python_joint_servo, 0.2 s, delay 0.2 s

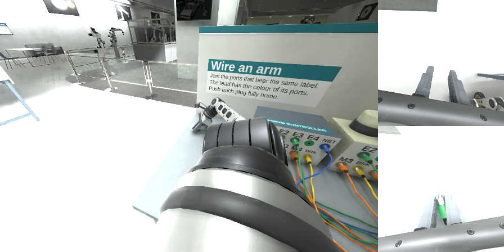R joints -24 56 48 58 89 -80 -79, 273 -666 22, 54 23 -81, 39 -92 0, 16. L joints 82 97 -84 118 86 -61 8, 400 413 165, 44 -11 -89, -24 -97 0, 28. Torso joints 456. Base. Head -68 36. Camera 73 -81 495, 30 -75 -59, -93 -38 0
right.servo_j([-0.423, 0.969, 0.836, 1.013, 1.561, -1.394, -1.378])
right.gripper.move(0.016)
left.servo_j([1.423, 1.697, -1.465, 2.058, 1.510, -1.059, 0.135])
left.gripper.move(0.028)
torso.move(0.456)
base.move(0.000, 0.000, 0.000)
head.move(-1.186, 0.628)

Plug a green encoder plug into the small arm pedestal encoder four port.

right.servo_j([-0.415, 0.964, 0.827, 1.005, 1.559, -1.388, -1.388])
right.gripper.move(0.044)
